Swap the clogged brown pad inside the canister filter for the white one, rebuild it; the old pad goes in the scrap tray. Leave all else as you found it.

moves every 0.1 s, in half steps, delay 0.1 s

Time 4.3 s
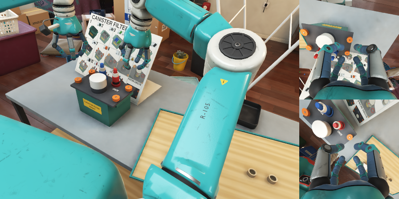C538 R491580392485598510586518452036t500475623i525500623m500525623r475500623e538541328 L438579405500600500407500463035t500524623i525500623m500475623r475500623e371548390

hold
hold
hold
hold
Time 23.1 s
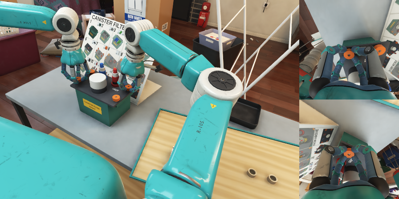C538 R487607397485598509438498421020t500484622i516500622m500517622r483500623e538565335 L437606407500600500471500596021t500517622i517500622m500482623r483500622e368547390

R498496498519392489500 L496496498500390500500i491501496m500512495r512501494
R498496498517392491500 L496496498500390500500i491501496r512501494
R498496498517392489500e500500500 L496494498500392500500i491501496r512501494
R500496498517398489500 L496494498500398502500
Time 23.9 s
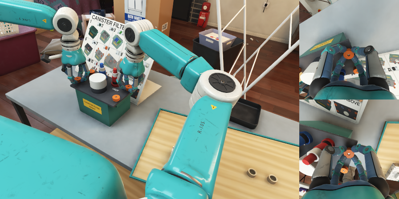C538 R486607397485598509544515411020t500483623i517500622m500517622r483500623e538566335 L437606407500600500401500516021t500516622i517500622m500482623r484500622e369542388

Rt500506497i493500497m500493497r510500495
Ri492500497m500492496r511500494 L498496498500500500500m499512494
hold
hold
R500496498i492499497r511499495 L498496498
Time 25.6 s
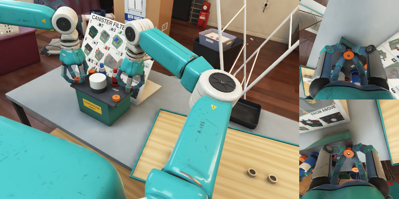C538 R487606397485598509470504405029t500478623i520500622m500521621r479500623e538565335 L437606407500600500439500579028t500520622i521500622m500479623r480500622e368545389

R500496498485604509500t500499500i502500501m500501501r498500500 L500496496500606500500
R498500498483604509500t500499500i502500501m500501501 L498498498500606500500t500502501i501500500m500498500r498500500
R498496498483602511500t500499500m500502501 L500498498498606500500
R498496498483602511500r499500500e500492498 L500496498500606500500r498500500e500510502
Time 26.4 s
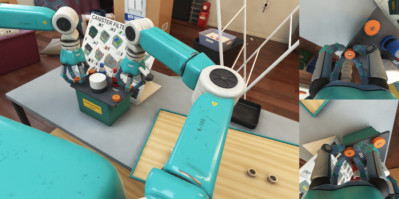C538 R487606397485598510407483532034t500477623i523500623m500524623r477500623e539563334 L437606407500600500582500558032t500523623i523500623m500477623r477500623e367552391

R500498498483602509500 L498498498498604500500
R500496498483604509500 L498496498498604500500t500501500
R498496498485604511500e500490498 L500496500500606498500
R500496500485604511500 L500496500500604498500
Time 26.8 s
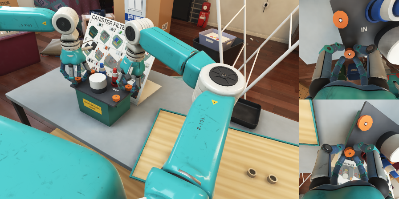C538 R487606397485598510459485590034t500477623i523500623m500524623r477500623e539561334 L437606407500600500598500482033t500524623i523500623m500477623r477500623e367555392

R500496498483604509500 L498498498500606500500m500499500e502506502
R498496498483604509500 L500498498500606500500
R498498498485604511500 L500496498500606500500
R500498498485604511500 L498498498500606500500
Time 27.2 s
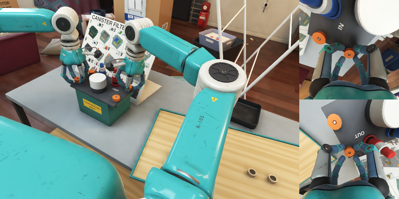C538 R487606397485598510536496593034t500477623i523500623m500524623r477500623e538559334 L437606407500600500555500416034t500524623i523500623m500476623r477500623e367557393

R500498498483604511500e498490500 L500498498500604500500
R498498498483604509500 L500496498498604500500
R500496498485602509500 L500496498500606500500
R500496498490576507500 L498498498500578500500
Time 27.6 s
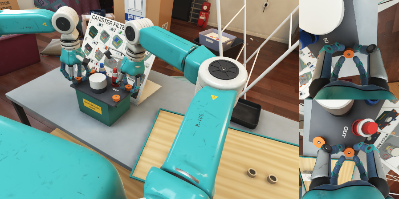C538 R487606397486599509591510539034t500477623i523500623m500524623r477500623e538557334 L437606407500600500478500402034t500524623i523500623m500476623r477500623e367560393

R500496498496534504500e500492498 L500498498500534500500
hold
hold
R498498498500498500500i499500500m500499500r501500500 L498496498500498500500i499500500r501500500
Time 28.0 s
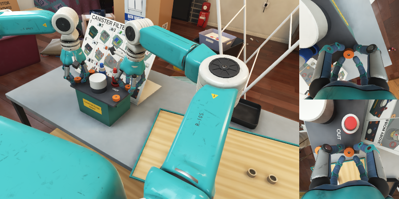C538 R487606397485598510596512525034t500477623i523500623m500524623r477500623e538556333 L437606407500600500464500407034t500524623i523500623m500476623r477500623e367560393

R496502500500488500500t500505500i495500500m500494500r506500500 L498496498500488500500t500496500i495500500m500504500r505500500
R494504500502478498500 L500496496500478500500
R496502500506466496500t500505500i495500500m500494500r505500500 L500496496500466500500t500496500i495500500m500504500r505500500
R498500498508454494500t500502499i497500499m500496498r504500498 L500496498500454500500t500496500m500505500r504500500
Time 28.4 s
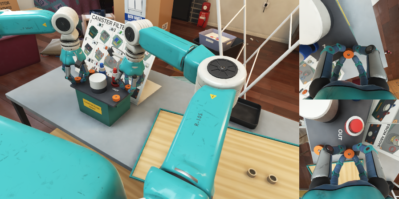C538 R486607397485598509591510540024t500481623i519500623m500519624r481500624e538557334 L437606407500600500479500402027t500520623i519500623m500480623r481500623e367560393

R500498498510430493500t500504498i492500497m500492496r509500496 L500498500500432500500t500498499i495500498m500504499r505500498e502490498
R498496500515406491500t500506497i489500495m500488494r512500494e500508502 L500498500502412500500t500495498i491500496m500508497r509500496
R498496500517396491500t500504498i492500496m500491496r509500496 L498498498502404500500t500493496i486500493m500512494r513500493
R498496498517396491500t500504498m500491496r509500496 L498496498500404500500
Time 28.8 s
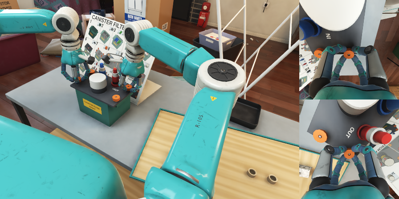C538 R486607397485598509548499588020t500483622i517500622m500517622r483500623e538559334 L437606407500600500539500408022t500517622i517500623m500482623r483500623e367557393

R498496498517396489500t500505498i491500496m500490496r511500495e500508502 L498496498500404500500
R498494500517394489500i490500495m500488494r512500494 L498496498500404500500t500495498
R498494500517394491500i491500496m500489495r511500495 L496496498500404500500
R498496498517396491500t500505498i490500495m500488494r512500494e502504500 L498496498502404500500
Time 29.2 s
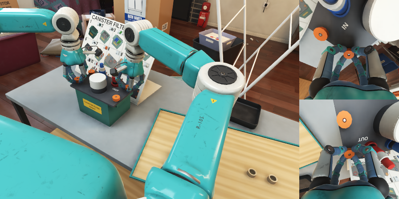C538 R486607397485599509471487595020t500484622i517500622m500517623r483500623e538562335 L437606407500600499590500457021t500517622i517500623m500483622r483500622e367556393

R498494498519394489500r513500494 L498494498502402500500r511500495
R498494498519394489500t500504499i492500497m500489495r511500495 L496496498500404500500
R498496498517396491500t500503499i494500498m500491496r510500496 L498496498500404500500
R498496498517396491500r509500496 L498494498500404500500e502482494
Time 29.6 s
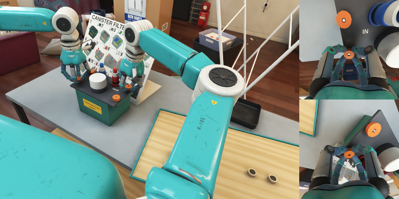C538 R486607397485598509411483543020t500484622i516500622m500517623r483500623e538563335 L437606407500600500596500529021t500517622i517500623m500483622r483500622e367553392

R498496498517394489500m500490495r510500495e500500500 L496494498500404500500
R498496498517394489500t500504498i493500497m499489494r511500494 L496496498500404502500
R498496498517394489500t500503499i494500498m499490495r510500495 L496496498502402502500
R498498498517396491500m499491496 L498494498502402500500
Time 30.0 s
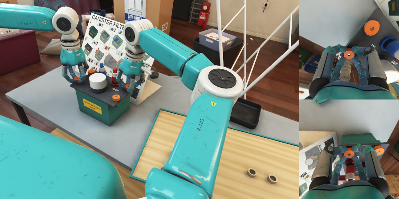C538 R486607397486599509407490464020t500483622i517500622m500517623r483500623e538564335 L437606407500600500551500586021t500517622i517500623m500483622r483500623e367550391

R498498498517396491500t500505498i492500497m499490495r510500495 L498496498500404500500
R498498498517394491500t500506497i491500496m499489494r512500494e502502498 L498498498500404500500
R498496498517394489500m499488494 L500498498500404500500
R498496498515402489500i491500496m499489495 L500496498500410500500
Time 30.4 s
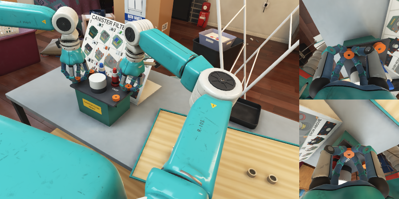C538 R486607397486599509462503408020t500483622i516500622m500516622r483500623e538565335 L437606407500600500480500598021t500517622i517500623m500483622r483500623e367547390

R498496498503440488500m499489495 L500496498500444500500
R498492500493480484500m499489495 L500492498502480500500
R496490500489496481500t500505498i493500498m499491496r511500495 L498490498
R496490500489500483500t500503499i495500498m499493497r508500496
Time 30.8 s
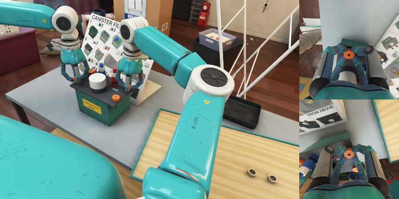C538 R486606397495600503489502401020t500483622i517500622m500517622r484500622e532563338 L437605407500600500456500590021t500517622i517500623m500483622r483500623e367546390

R498496500493500490500m499492497 L500494498
R500496498498500496500m499492496
Rt500504498m499492496
R500496498
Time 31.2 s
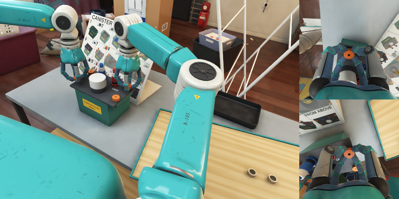C538 R486606397500600500489499401020t500483622i517500622m500517622r483500622e529562339 L437605407500600500456500590021t500517622i517500623m500483622r483500623e367546390

Lt500494497i488501494m500509496r512501494
hold
R500490498 L498490498
R500474498 L498476498
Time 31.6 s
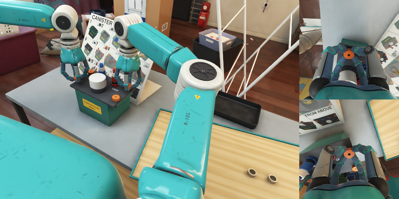C538 R486605397500600500488499401020t500483622i517500622m500517622r483500622e529562339 L437604407500600500457500590021t500517622i517500622m500483622r483500622e367546389

R509460490500510500500 L492462502500508500500
R523456477500532500500 L480454507500526500500
R546464460498560500500e554478471 L461462516500550500500
R567482444498586500500e581484454 L443480525500574500500
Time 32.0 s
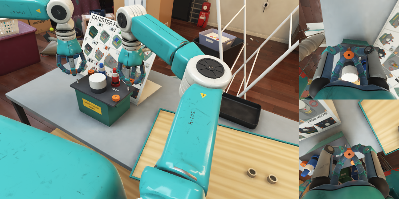C538 R492597392500600499464499407020t500483622i517500622m500517622r484500622e535557335 L432596409500600500476500597021t500517622i517500622m500483622r483500622e363544388

R580494432500602500500i493499497m499492496r509499496e593492443 L434498530500588502500e448514495
R582496428498606500500t500505498i492499497m499490496r510499496e590494437 L436508529500594502500e452516495
R578504434498608500500t500506497i490499496m499489495r511499495e578496436 L447524523500594500500e458524498
R567520442498608500500t500507497m499489495r512499495e565502439 L457544518498594500500e464532500
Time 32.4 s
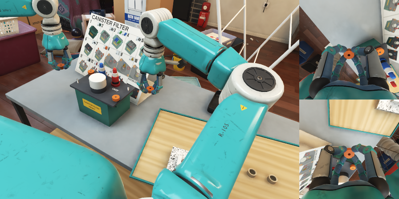C538 R509597378499600500408499460020t500483622i517500622m500517622r484500622e554556322 L419599415500600500544500590021t500517622i517500622m500483622r483500622e353548387

R553544455498606500500r512499494e551512451 L471562512498594500500
R534572470498606500500t500506497m499488494r512499494e536526468 L486582505500592500500
R517594485498604500500m499488494r512499494e519536489 L496594500500590500500
R506608494498600500500i490499495m499488494 L498600498500590500500
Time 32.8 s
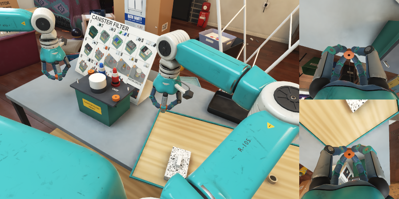C538 R518613371500600499408500538020t500484622i517500622m500517622r484500622e563561314 L415617417500600500591500541021t500517622i517500622m500483622r483500622e349557389

R500600498500586500500 L500588498500580500500
R498580500500570500500 L500568498500566498500
R498560498500554500500t500505498i492499497m499491496r510499496 L500552498500550498500
R500540498500536498500t500504498i494499497m499492496r508499496 L498534498500534500500
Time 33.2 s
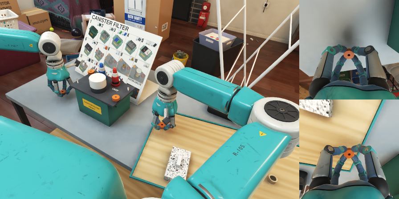C538 R518632371499600499441500581020t500484622i517500622m500517622r484500622e563570315 L415633417500600500600500491021t500517622i517500622m500483622r483500622e350566391

R500524498500522498500i494499498m499493497r508499497 L498520498500520500500
R498512498500512500500i494499498r508499497 L500510498500510500500i488501494r512501494
R500504500502506500500i494499498m499492497r508499497 L500504498500504500500i488501494r512501494
R500498500 Li488501494r512501494
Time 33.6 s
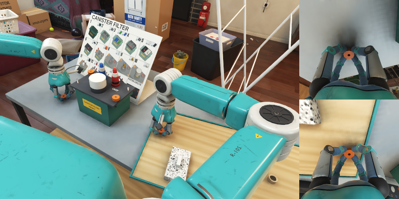C538 R518636371500600500451500587020t500483622i517500622m500517622r484500623e563572315 L415637417500600500598500480021t500517622i517500622m500483622r483500622e350568391

R500498498500500500500 Li488501494r512501494
Li488501494r512501494
Li488501494r512501494
Rt500503499i495499498m500494497r506499497 Lt500496498i491501496m500507497r509501496
Rt500501499i498500499m500498499r502500499 Lt500499499i497500499m500502499r503500499
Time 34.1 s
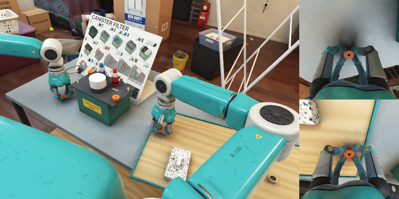C538 R518636371500600500451500587020t500483622i517500622m500517623r483500623e563572315 L415637417500600500598500480021t500517622i517500622m500482622r483500622e350568391

Rt500499500i501500500m500501500r499500500 Lt500501500i501500500m500499500r499500500
Rt500498500i502500500m500502500r498500500 Lt500502500i502500500m500498500r498500500
Rt500497500i504500500m500503500r497500500 Lt500503500i503500500m500497500r497500500
Rt500496500i505500500m500504500r496500500 Lt500504500i503500500m500497500r497500500
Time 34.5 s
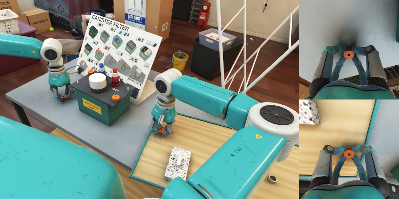C538 R518636371500600500451500587024t500481622i518500622m500519623r482500623e563572315 L415637417500600500598500480025t500519622i519500623m500480622r481500623e350568391

Rm500505500r495500500 Lt500503500i504500500r496500500
Rt500497500i503500500 Lt500503501i504500500m500497500r496500500
R498492498500502500500t500498501i502500501 L500494500500504500500t500502501
R500478500500514500500t500498501i502500501r498500501 L498480498500516498500t500502501
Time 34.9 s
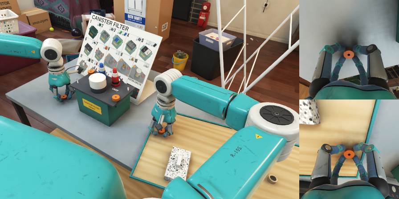C538 R518636371500600500451500587032t500477622i523500622m500523623r477500623e563572315 L415637417500600500598500480032t500522622i523500623m500477622r477500623e350568391

R500456500500532500500 L498462498500530498500m500499501
R500428498500556500500r499500500e500458494 L498436498498554496500r499500500
R500406498500578500500m500501501e496444494 L498412498496576494500t500501500e494482496
R498394498500588500500t500499500e494442494 L498402498498584494500e493462490
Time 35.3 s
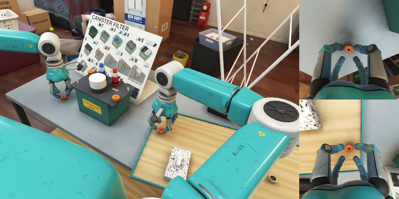C538 R518624371500600500482500598034t500476623i524500623m500524623r476500623e563563314 L415626417502600499587498450035t500524623i524500623m500476623r476500623e348564390

R494396500500590500500e488446497 L500406500500584492500
R482406503500594500500e480450507 L506410502500586492500
R464420508498596500500e469454518 L512420503500586492500
R441444513498596500500e458460530 L528434504503586490500
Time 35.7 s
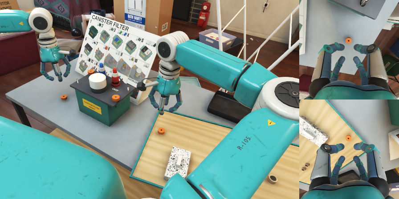C538 R515603372500600500550500587036t500475623i524500623m500525624r475500623e559552315 L416606417506600496538494408035t500525623i524500623m500476623r475500623e348556389

R423468518500596500500e448468539 L542448506503586490500
R409484521500594500500 L559464511505586490500
R401496523500590500500 L573482514505586488500
R399500525500588500500 L581492514507586488500
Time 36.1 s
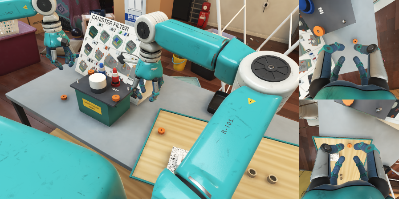C538 R497597376500600499595500532036t500475623i524500623m500525624r475500623e545546325 L427597419510599493474496404035t500525623i524500623m500476623r475500623e360557392

R403500523500586500500 L583498515507582488500
R425498516500566500500 L565500512507564490500
R449498509502544500500 L546498507504542492500
R474498505502524500500 L524496501504522496500
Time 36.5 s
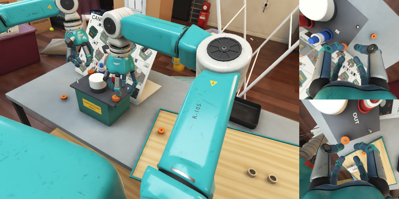C538 R479598381500600499597500477036t500475623i524500623m500525624r475500623e532544332 L443597423514599491428504431035t500525623i524500623m500476623r475500623e375559394

R488498501500510500500 L510498499502510498500
L502498500
hold
R500496498
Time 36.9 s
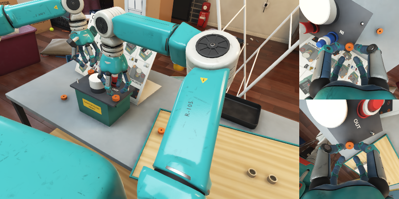C538 R476598381500600499595500470036t500475623i524500623m500525624r475500623e530544333 L445597423514598490423505437035t500525623i524500623m500476623r475500623e376559394

Re500496498
hold
hold
R500506498502504500500i499500499m500498499 L498506498502504500500m500501499
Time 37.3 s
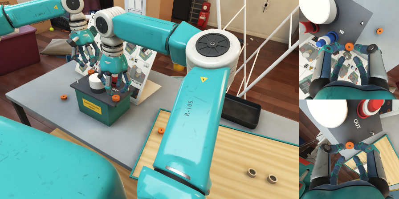C538 R476598381500600499595500470036t500475623i524500623m500525624r475500623e530544333 L445597423515598490423505437035t500525623i524500623m500476623r475500623e376559394

R500516500502506500500t500504499i493500498m500493498r506500499 L498516496502506498500t500496499i494500498m500507498r506500498
R500524502500508500500t500499500i499500500m500499500r500500501 L500524496500508498500t500501500i500500501m500501500r499500500
R498528500500506500500t500503499i495500499m500495499r505500499 L500526498500508500500t500497499i496500499m500504499r504500499
R500524498502504500500t500499501i503500501m500503501r498500501 L502524496502504500500t500501501i502500501m500497501r498500501
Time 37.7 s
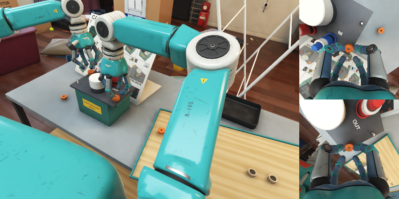C538 R476602382500600500594500466032t500476623i521500622m500522623r478500623e531546333 L445602423515598490420506440031t500524622i522500623m500479622r477500622e375562394

R500518498 L502518496r499500501
R500510500 L500512496
R498506500r499500500 L500508498
hold
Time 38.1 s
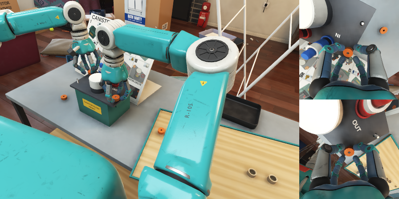C538 R476606382500600501594500465034t500476623i523500623m500524623r477500624e531547334 L445606422515599491419507441034t500524623i523500623m500477623r477500623e374564394

hold
L500496498
R500498498
R500498498500498500500t500505500i496500500m500495500r505500500 L500496498500498500500t500495500i496500500m500504500r504500500
R500500498500490500500t500506500i495500500 L500498498498490500500i495500500m500505500r505500500
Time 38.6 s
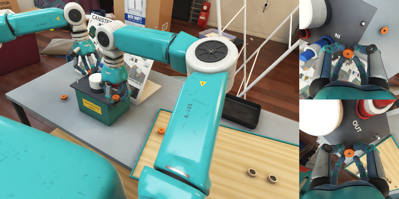C538 R476607382500600501594500465033t500477624i523500623m500523623r477500623e531548334 L445606422515599491420507441032t500523623i523500623m500477623r477500623e375564394

R500502498500478500500t500506500i495500500m500494500r506500500 L502502496496480502500t500494500i495500500m500505500r505500500
R500502498500466500500t500502499i498500499m500497499r503500499 L502502498496466504500t500498499i498500499m500502499r502500499
R498500498500452500500t500506498i492500497m500492497r508500497e502504500 L500498498494452504500t500495498i494500497m500507497r506500497
R498498498500426498500t500509496i488500495m500488494r513500494 L498496498490428505500t500493496i489500495m500511495r510500495
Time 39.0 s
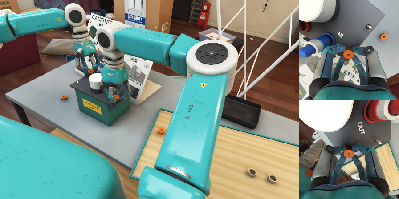C538 R476608382499600500600501490022t500482623i518500622m500518623r482500623e532549334 L446607422515598491437502422023t500518623i518500623m500481623r482500622e375564394

R500496498500404498500t500507497i491500497m500491496r510500496e500510504 L498496498485404509500r510500496e500486498
R500496498500394500500m500491496 L498494498485394511500t500494497i489500495m500511495
R500496498502390500500 L498494498485394511500t500493497i489500495m500511495r510500496
R500496498502390500500 L498494498483392509500
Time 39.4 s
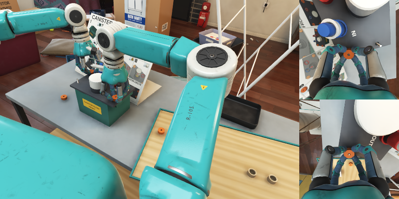C538 R476608382500600500578500563020t500484623i517500622m500517622r484500623e532552335 L446607422514599491509490401020t500517622i517500622m500483622r483500622e375561394

R500496498500390498500r508500496 L498494498483392509500
R500496498500390498500e498508504 L498494498485390509500r510500495
R500496498502390500500 L498494498485392511500
R500496498502390500500 L498496498483392511500
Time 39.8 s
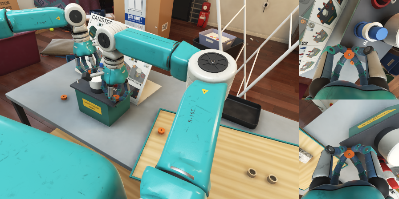C538 R476608382500600501505499600020t500484623i517500623m500517622r484500622e533555336 L446607422515599491579483441020t500517623i517500622m500484621r483500622e375559394

R498496498500390498500 L498496498483392509500e498484496
R498496498500390498500i491500496 L498494498485390509500
R498496498500390500500e500508502 L498496498483392509500t500492496m500509497
R498496498500390500500 L498496498483392509500
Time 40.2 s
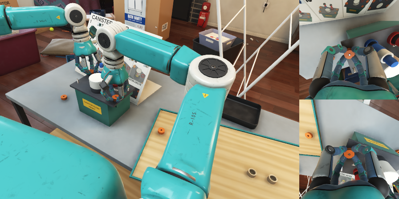C538 R476608382500600500429500571020t500484623i517500622m500517623r483500622e533558336 L446607422515598491597487520020t500517623i516500621m500483622r483500622e375556393

R498496498502390498500 L498496498483392511500i491501497m500509496
R500496498502390498500 L498496498483392511500
R498496498500390500500e500506502 L498496498485390509500e502492498
R498496498500390500500 L498496498485390509500i492501497r512501494e500482494
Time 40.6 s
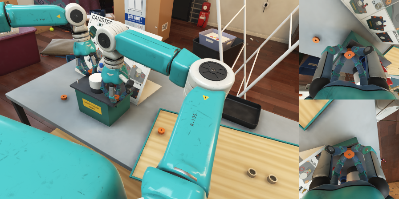C538 R476608382500600500400500495020t500484623i516500622m500517622r483500622e533560337 L446607422514599491551500586020t500517622i516500621m500483622r483500623e375553392

R500496498502390500500 L498496498483392509500
R500496498502390500500 L498496498483392509500
R498496498502390498500 L498496498483392509500
R498496498502390498500e498502502 L498496498485392509500
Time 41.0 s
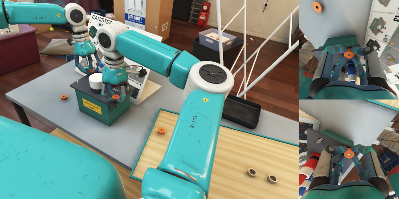C538 R476608382500600501437500423020t500484623i516500622m500517622r483500622e533563337 L446607422515598491471513595020t500516622i516500621m500483622r483500623e376549391

R498496498500390498500 L498496498485392509500i492501498m500511495r512501494
R500496498500390500500 L498496498483392509500
R500496498500390500500 L498496498483392509500
R500496498502390500500 L498496498483392509500
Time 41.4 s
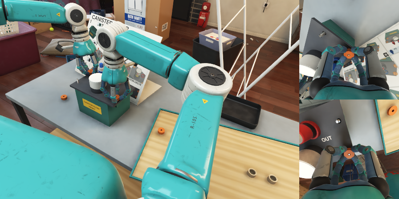C538 R476608382500600500515500401020t500484623i516500622m500517622r483500623e533564337 L446606422515599491410517541020t500516622i516500622m500482623r483500622e377546390

R498496498502398500500e498502502 L498496498485398509500t500495498i493501497m499510495r509501496
R500496498500436498500 L498496498492436506500t500494498i491501496m499512494r510501495
R500496498500478498500 Lt500494497i490501495m499512494r511501495
R500496498500496500500i491501496m499490496r510501496 L498496500498498500500t500495498i492501496m499510495r509501496
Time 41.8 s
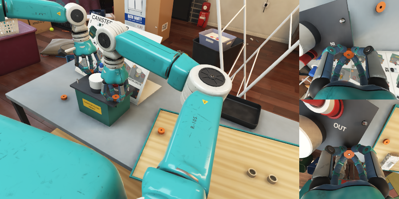C538 R476608382500600500561500420020t500484623i516500622m500517622r483500622e533565338 L446606422515598491401514493020t500516622i517500623m500483623r484500622e378543389

Rt500505498i492501497m499492497r509501497 Lt500494497i491501495m499511494r510501495
Rm499492497r509501497 Li490500495m499512494
R500496498500502500500t500504498i494501497m499494497r507501497 Lt500495498i492500497m500509496r508500497
R500496498500512500500t500502499i498500499m500498499r502500499 L498496498502512498500t500499499i497500499m500503498r503500499
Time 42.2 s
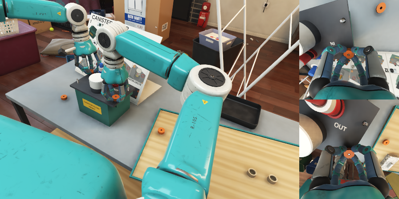C538 R476607382500600500560500420020t500483623i517500623m500517623r483500623e533565337 L446606422515598491401514493020t500516622i517500623m500483623r484500622e378543389

R500496498500528500500t500499500i501500500m500501500r499500500 L498496498504528496500t500501500i501500500m500499500r499500500
R500496498500564500500t500498500i502500500m500502500r498500500 L498494498508562494500t500502500i502500500m500498500r498500500
R498498498500596500500t500497500i503500500m500503500r497500500 L498494498515594491500t500503500i503500500m500497500r497500500
R498498498500608500500t500496500i504500500m500504500r496500500e500490498 L498494500517606489500t500504500i504500500m500497500r497500500e492510502
